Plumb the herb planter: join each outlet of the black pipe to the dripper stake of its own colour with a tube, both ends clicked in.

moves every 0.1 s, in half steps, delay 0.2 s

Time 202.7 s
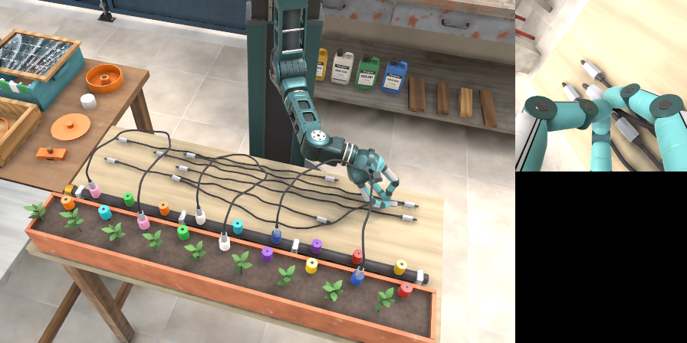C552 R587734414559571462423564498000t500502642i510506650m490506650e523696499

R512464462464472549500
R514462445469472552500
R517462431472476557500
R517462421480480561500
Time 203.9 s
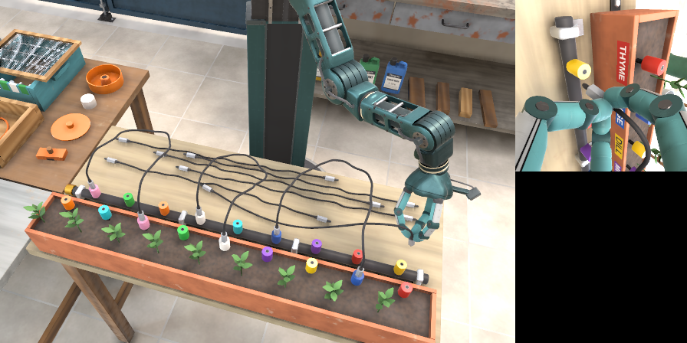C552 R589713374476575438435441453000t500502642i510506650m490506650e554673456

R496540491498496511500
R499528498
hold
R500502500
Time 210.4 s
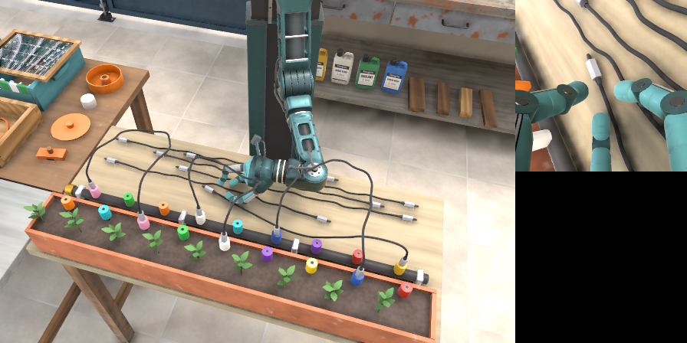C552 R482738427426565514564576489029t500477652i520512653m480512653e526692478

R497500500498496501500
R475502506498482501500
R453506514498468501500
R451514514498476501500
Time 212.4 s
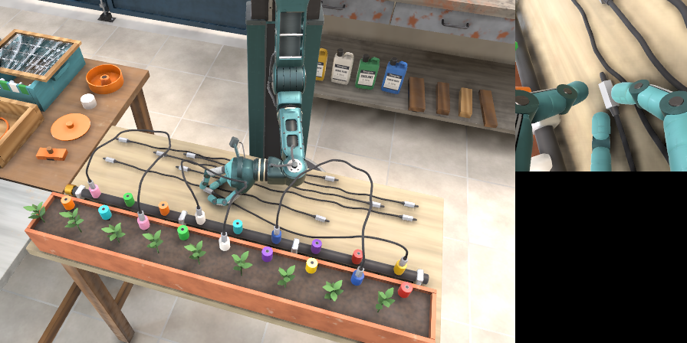C552 R469743428424564504564576496026t500477652i517510651m481511652e523694486

R498506501t500525486i472484480m530483479
R498506497t500526484i470482475m532482474
Rt500516490m529483476
Rt500510495i470483476m530482475
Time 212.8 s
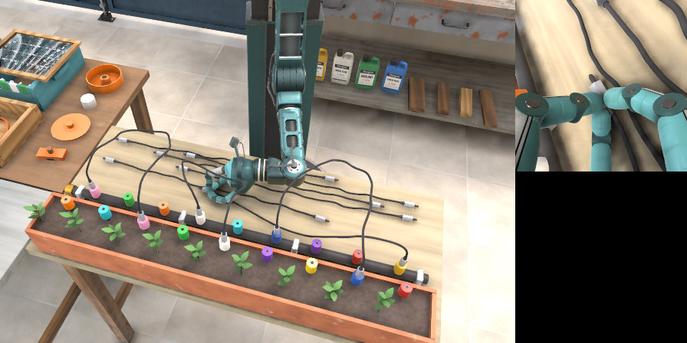C552 R469744429424565505565576496001t500497643i510506648m489506649e522694486

R500504500t500509495i469482474m531482473
Rt500511493i468482472m532481471
Rt500512492i467481470m534481469
Rt500513491i466480469m534480468
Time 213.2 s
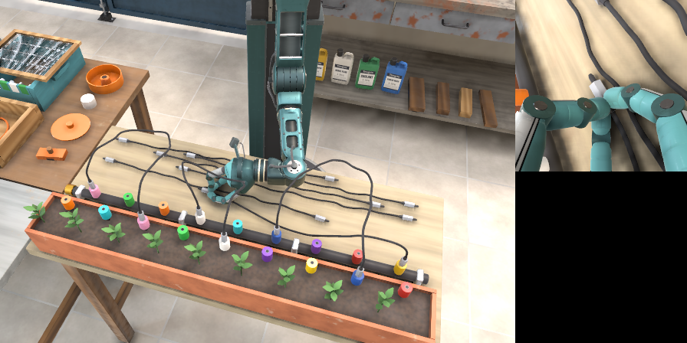C552 R469744428424565505564576496000t500500643i510506649m490506650e522694485

Ri465480468m535480467
Rt500515489i464479466m536479465
R502502499i464479465m537479464
R513488498t500516488i463479463m537478462
R533474498t500517487i462478461m538478460
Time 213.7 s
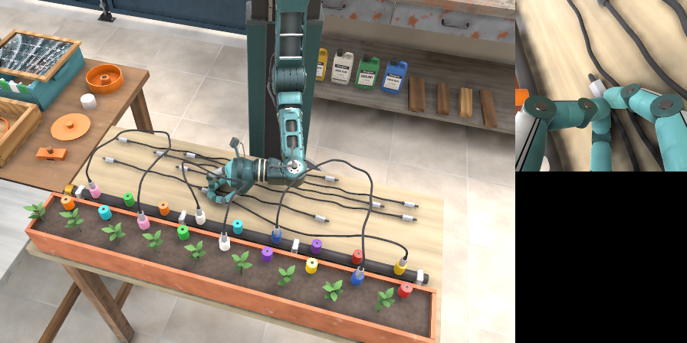C552 R469744428424565505564576496000t500500643i510506650m490506650e523694485

R567472508i462478460m539478459
R599482524t500517486i461477459m540477458
R608494553502492496500t500518485i460477457m540477456
R602498576505482489500
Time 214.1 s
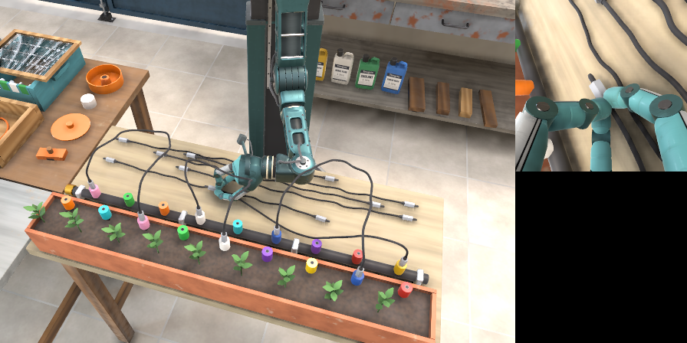C552 R477740428424565504565576496000t500502643i510506650m490506651e524695487

R586494578508472480500t500519484i459476455m541476454
R573482560504466472500t500520484i459476454m542476453
R566456523491472464500t500520483i458476452m542476451
R561432485477482458500t500521482i458476451m543475450
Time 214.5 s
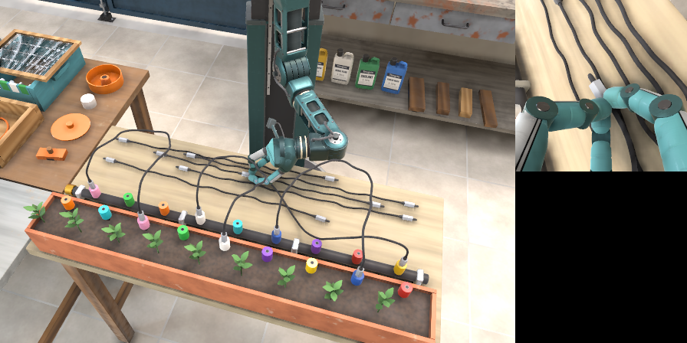C552 R499739441429570497570571506000t500502643i510506650m490506651e524697502

R553412454463494453500t500522481i457475449m543475448
R542402432455506451500
R530400419452514454500i457475448m544475447
R521402410450516455500
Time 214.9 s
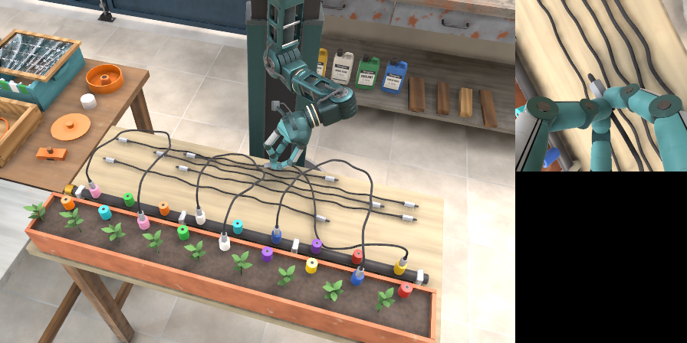C552 R513725439454585474587549508000t500502643i510506651m490506651e519697510

R512410400453520455500
R506420392455522456500
R509436383462520454500
R514454376469516451500
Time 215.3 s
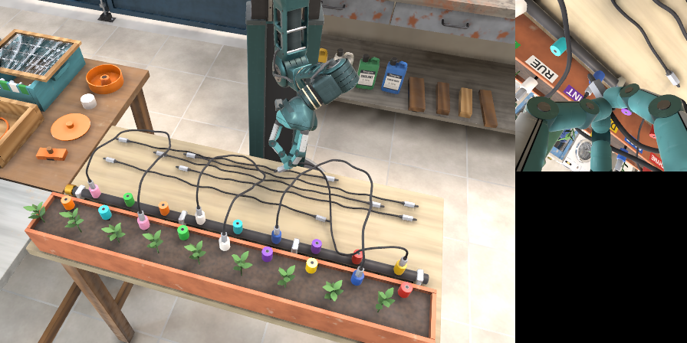C552 R519704419479582447598515484000t500502643i510506651m490506651e526696497

R521472369479512444500
R527488367488510439500
R530502374499512437500
R531514386509514437500
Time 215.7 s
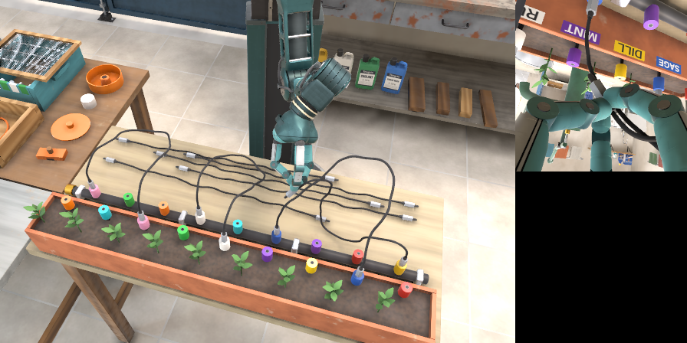C552 R522693391500571430592473473000t500502643i510506651m490506651e528691476

R525524408513516443500
R519534434515514452500
R512544462512510469500
R507548483508506484500
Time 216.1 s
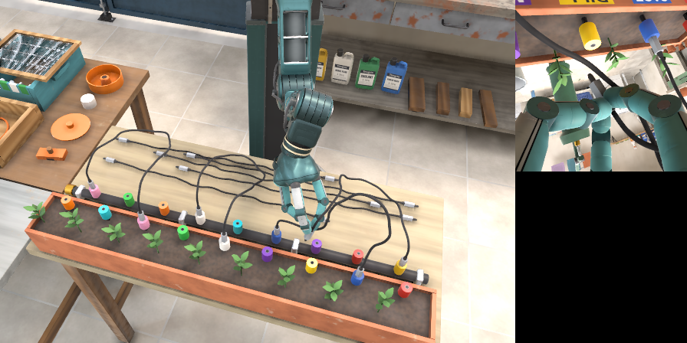C552 R528695366523567430568437462000t500502643i510506651m490506651e524680456

R504532495
R503512500500500497500
hold
hold
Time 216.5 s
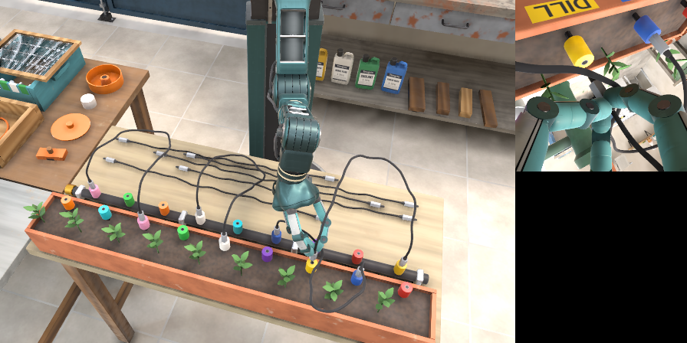C552 R529703361530567432556430455000t500502643i510506651m490506651e522678453

hold
hold
hold
R500508503499500498500
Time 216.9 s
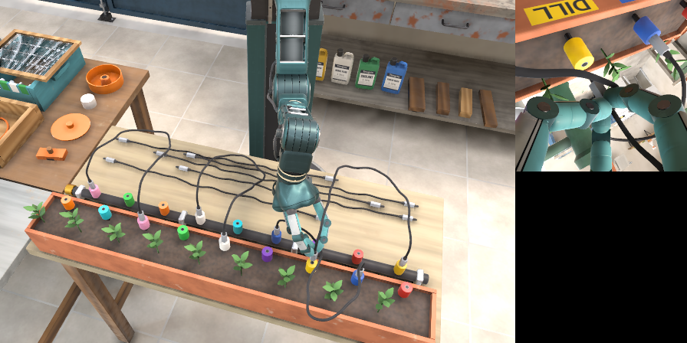C552 R530703361530567432555430455000t500502643i510506651m490506651e522678453

R500516503498500497500
R500518503498500497500
R500514500
R500512500
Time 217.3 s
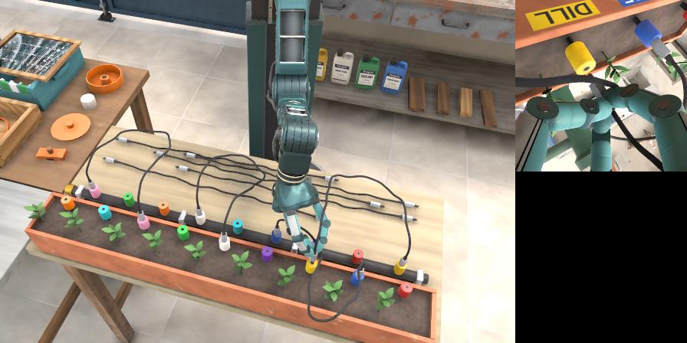C552 R530705361531566432554429456000t500502643i510506651m490506651e522679454

R501512502
R500516503
R500518503
R500522503
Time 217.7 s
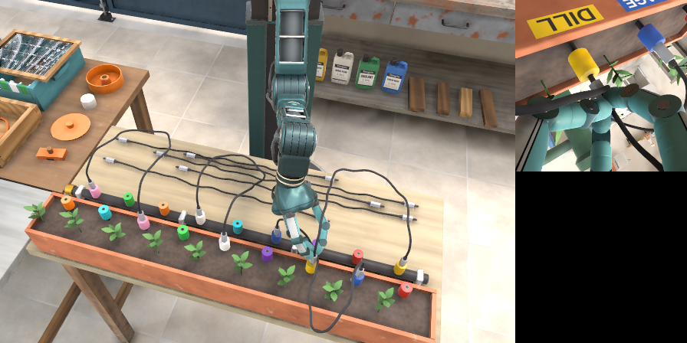C552 R530707361532565431554428457000t500502643i510506651m490506651e521680455

R500526503
R498526504
R498530504
R498534504
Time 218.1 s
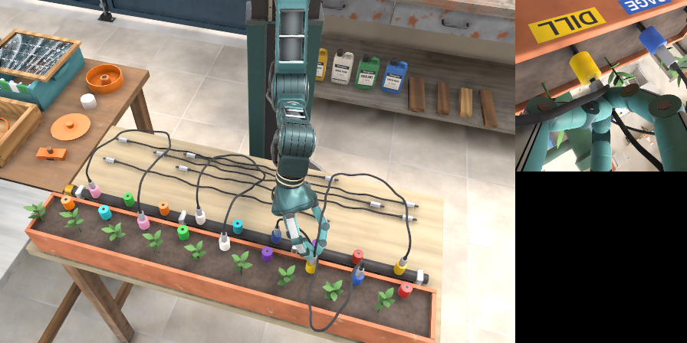C552 R530708362532564430554427458000t500502643i510506651m490506651e521681456

R498538504
hold
Rt500521481i456475447
hold
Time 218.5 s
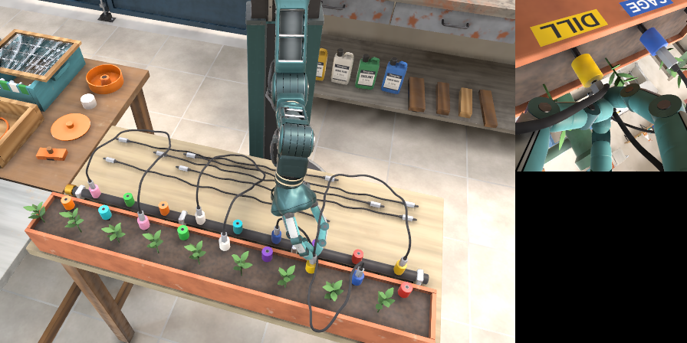C552 R530709362532563429553426459001t500503643i510506651m490506651e521681457

R498528504
Rm544474446
hold
hold
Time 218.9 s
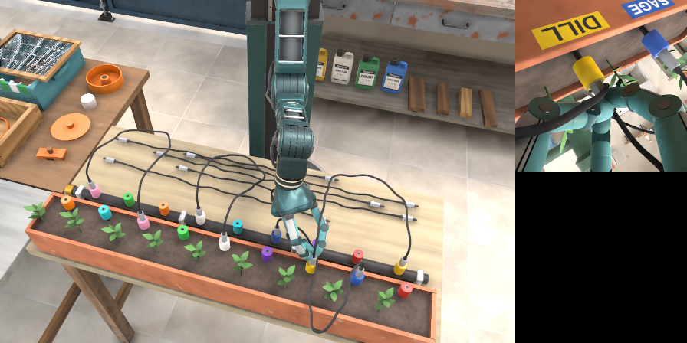C552 R530710362532563429553426459002t500503642i510506651m490506651e521681457

hold
R500514503504500502500t500518484i458476452m542475451
R500502503501500502500t500506496i470483475m530482474
R500498503t500484507i497498496m503498496
R495496511t500474510i509505501m491505501
R486490532i511506502m489506502
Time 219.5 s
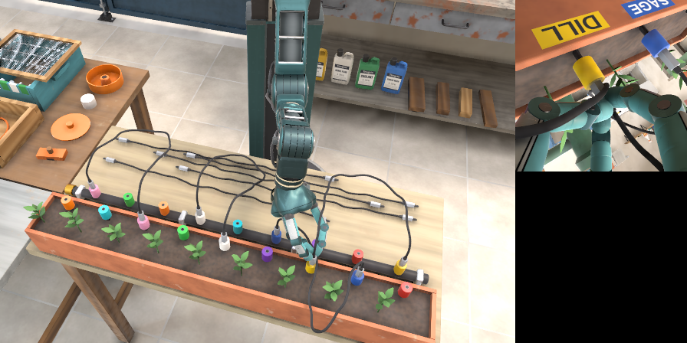C552 R530710362532563429554426459001t500502643i510506651m490506651e521682458

R474478553499500498500i511507503m489506502
R468462568495504496500i505503501m496503501
R464452576490510493500i501500500
R462446584483522480500m501499500
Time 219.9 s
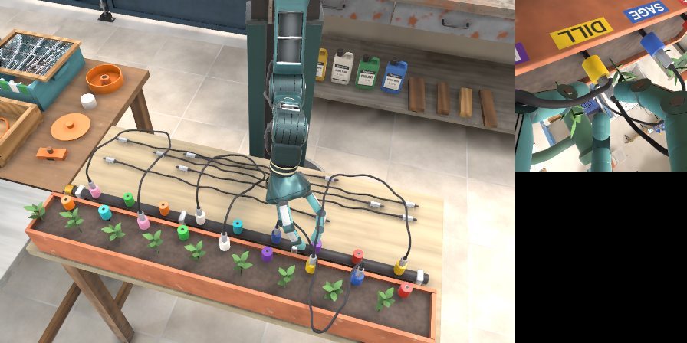C552 R526706370532562429553426459030t500478652i520512652m479512652e520684462

R463448589480534465500
R468466592484540455500
R474488590492542449500
R485510585503542446500
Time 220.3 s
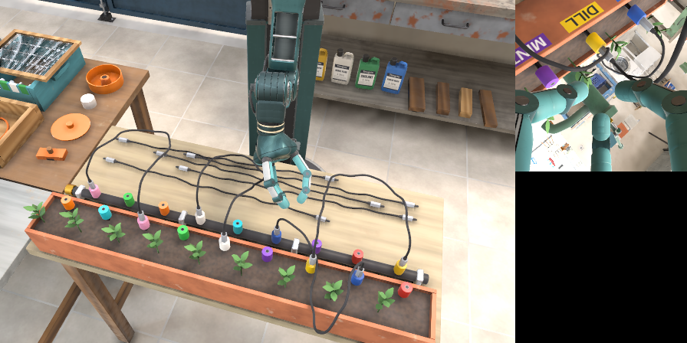C552 R518695388527548416531413461030t500477653i520512652m480512652e517692478

R495526575510538443500
R505536565518536443500
R513540559522534445500
R520540552523532444500
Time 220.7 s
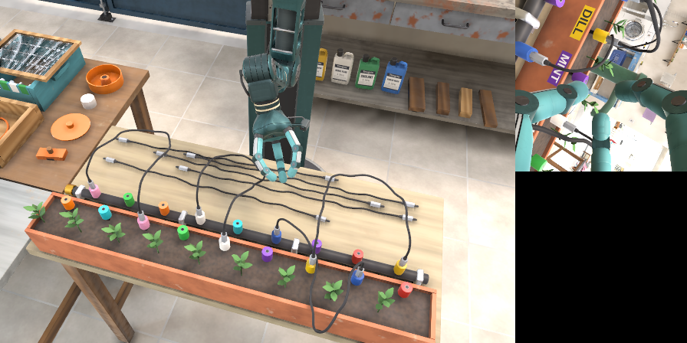C552 R516697406518541410481412456030t500477653i520512652m480512652e519696499

R522540548526530444500
R526542543529528444500
R528542539532528445500
R531542536533528447500
